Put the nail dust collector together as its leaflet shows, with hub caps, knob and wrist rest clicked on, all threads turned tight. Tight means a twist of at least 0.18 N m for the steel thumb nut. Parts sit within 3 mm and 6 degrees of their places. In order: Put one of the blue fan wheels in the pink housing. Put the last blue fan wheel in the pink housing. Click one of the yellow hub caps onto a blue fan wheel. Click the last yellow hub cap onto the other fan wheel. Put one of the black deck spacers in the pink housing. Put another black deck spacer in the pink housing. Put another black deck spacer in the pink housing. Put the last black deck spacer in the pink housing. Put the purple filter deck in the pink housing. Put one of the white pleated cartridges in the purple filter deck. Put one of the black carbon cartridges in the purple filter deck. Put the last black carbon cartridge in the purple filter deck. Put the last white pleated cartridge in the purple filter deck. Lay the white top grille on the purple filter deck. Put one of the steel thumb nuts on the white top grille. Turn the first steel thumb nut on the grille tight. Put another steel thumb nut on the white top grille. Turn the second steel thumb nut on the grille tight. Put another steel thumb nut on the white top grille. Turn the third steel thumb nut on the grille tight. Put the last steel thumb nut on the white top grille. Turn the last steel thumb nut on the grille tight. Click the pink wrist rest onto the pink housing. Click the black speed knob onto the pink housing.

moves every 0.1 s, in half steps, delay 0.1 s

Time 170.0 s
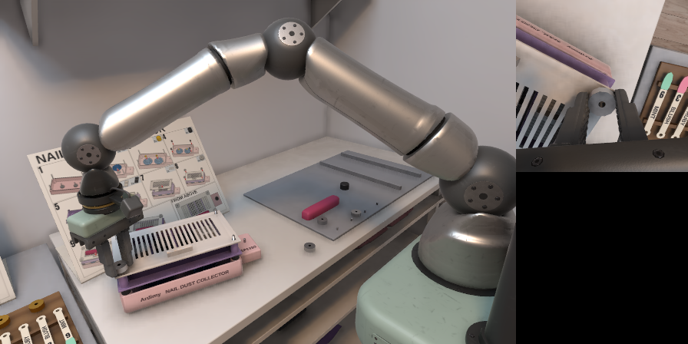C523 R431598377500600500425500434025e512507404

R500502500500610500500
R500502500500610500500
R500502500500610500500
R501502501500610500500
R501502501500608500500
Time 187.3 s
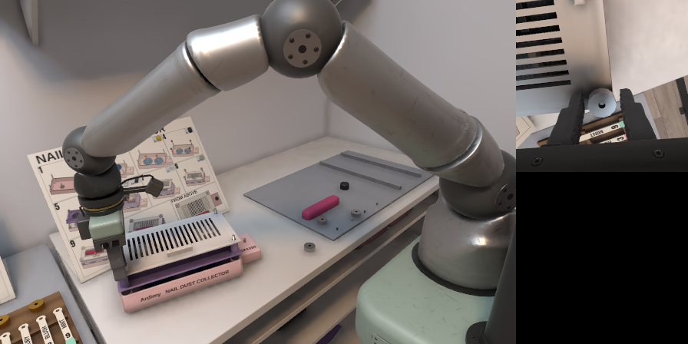C523 R431599377500600500545500411035e512502363

R501500501500394500500
R500500500500390500500
R499500499500390500500
R500500500500390500500
R500500500500390500500
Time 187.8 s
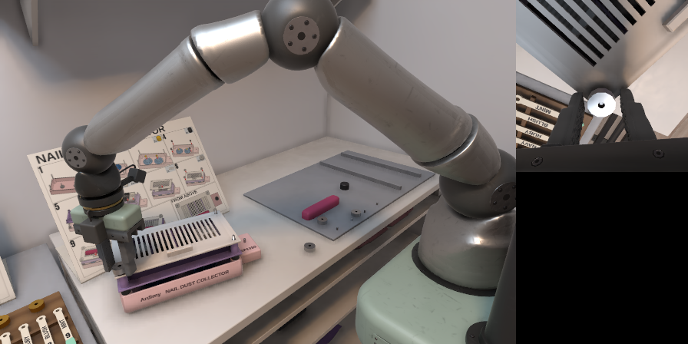C523 R431599377500600500600500491035e512500372

R500500500500390500500
R500500500500390500500
R500500500500392500500
R500500500500392500500
R500500500499390499500
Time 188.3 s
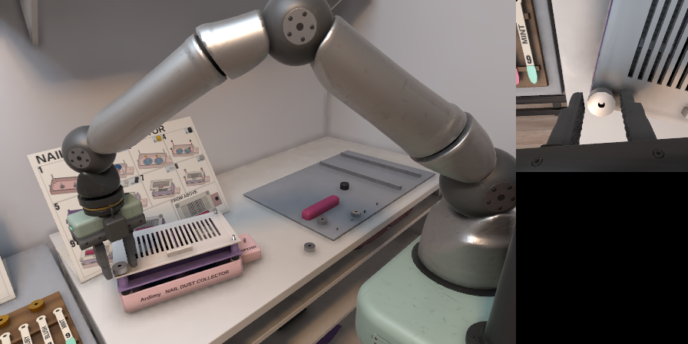C523 R431599377500600500548500588035e513500380

R500500500499390499500
R500500500500390500500
R500500500500392500500
R500502500500390500500
R500502500500390500500
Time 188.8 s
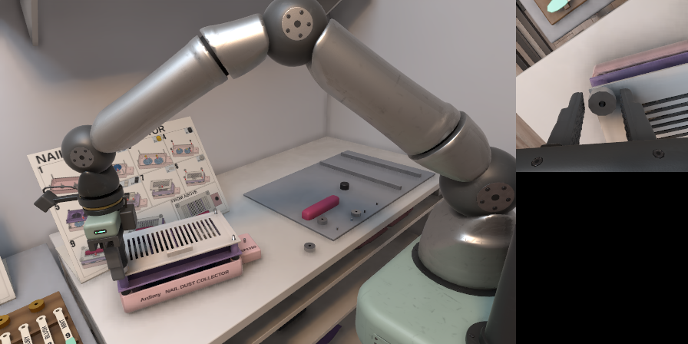C523 R431599377500600500456500590035e512502389

R500500500500390500500
R500500500500392500500
R500500500500392500500
R500500500500390500500
R500500500500390500500
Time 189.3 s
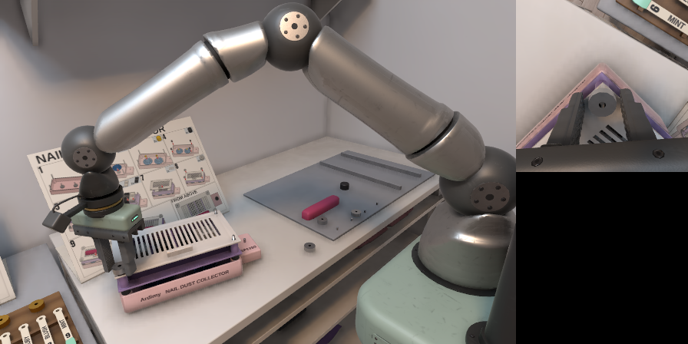C523 R431599377500600500400500506035e512505397

R500500500500390500500
R500500500500390500500
R500500500500392500500
R500502500500400500500
R500500500500438500500
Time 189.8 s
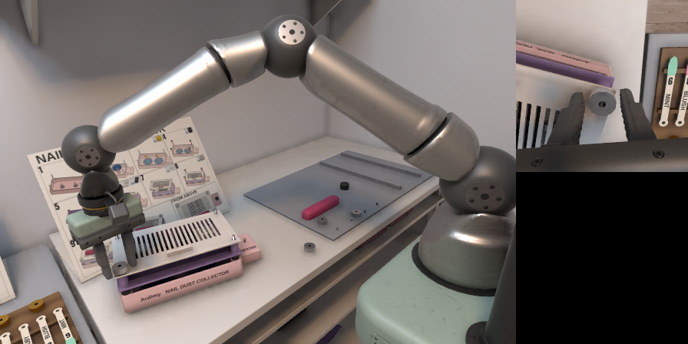C523 R431599377500600500445500416035e511509405

R500500500500478500485
hold
hold
hold
R500500500500510500500
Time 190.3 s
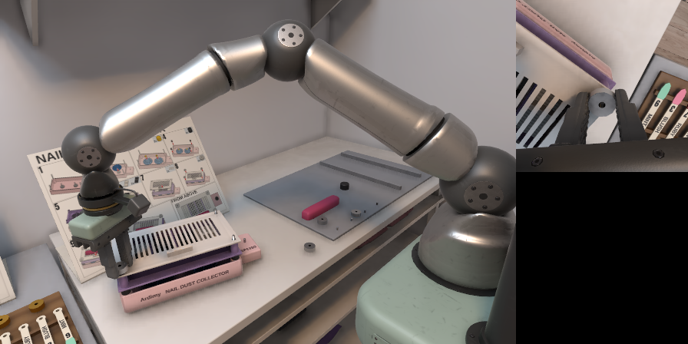C523 R431599377500600501462500408025e511509406

R500500500500548500493
R500500500500588500504
R500500500500606500500
R500500500500610500500
R501500501500610500500
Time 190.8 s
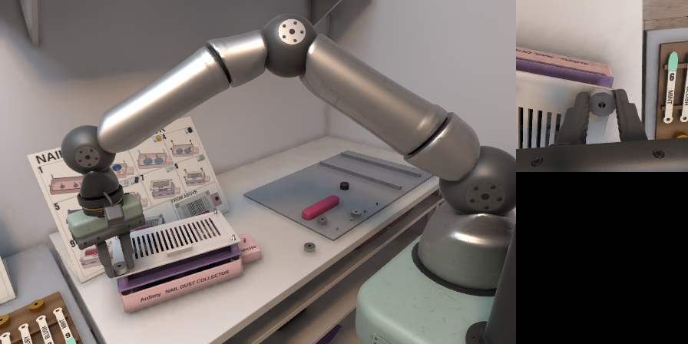C523 R431599377500600500412500452025e512506400

R501500501500610500500
R501502501500610500500
R501502501501610499500
R501502501501608499500
R500502500500608500500
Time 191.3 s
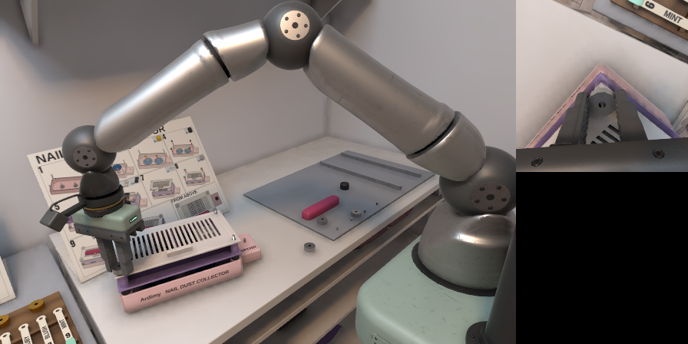C523 R431599377500600500415500553025e512502391

R500500500500610500500
R500500500500610500500
R500500500500610500500
R500500500500610500500
R500502500500610500500
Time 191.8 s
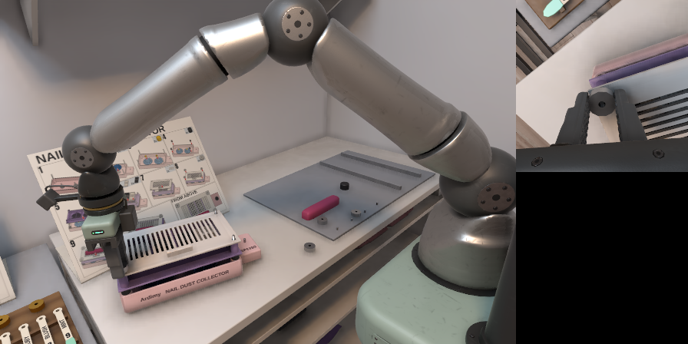C523 R431599377500600500504500600024e512500383

R500502500500610500500
R500502500500608500500
R500502500500608500500
R500502500500610500500
R501502501500610500500
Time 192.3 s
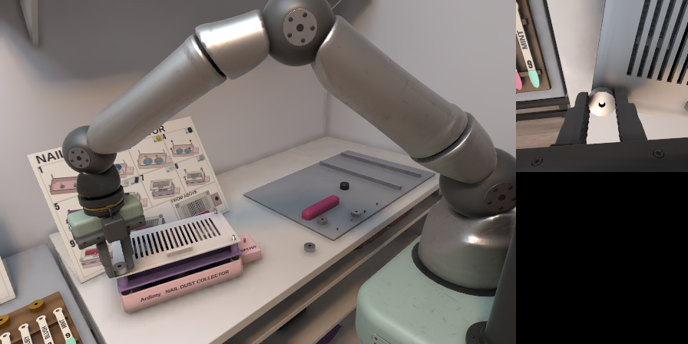C523 R431599377500600500589500546024e512500374

R501502501500610500500
R501502501501610499500
R501502501501608499500
R501502501500610500500
R501502501500610500500
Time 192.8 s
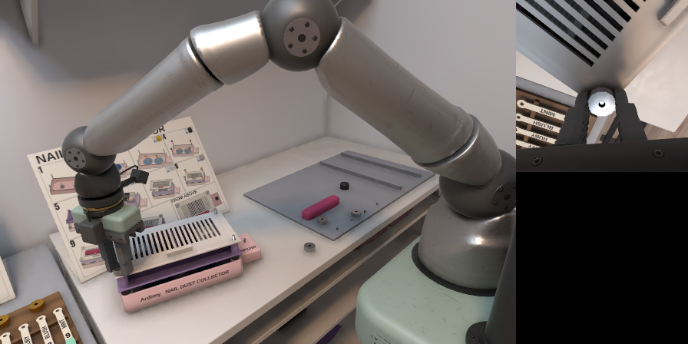C523 R431599377500600500583500445024e512501365

R501502501500602500500
R501502501500562500500
R501502501501520499500
hold
R501502501500500500500
